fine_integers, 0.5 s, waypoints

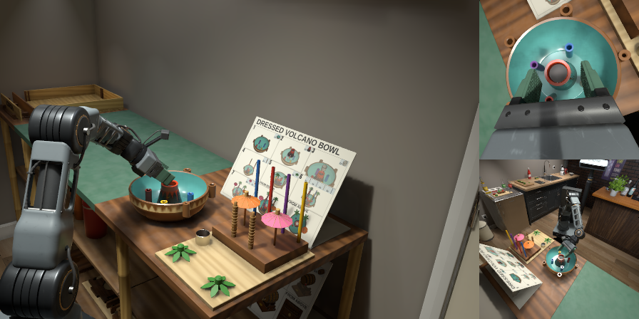R 588 114 133, 59 -45 -67, -61 -79 0, 68. Base. Camera -345 -635 668, 82 43 -37, 49 -87 6
58799,11430,13338,25156,-8592,11151,6839,0,0,0

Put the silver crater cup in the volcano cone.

50883,383,15290,25802,-7406,11463,5750,16,0,-5
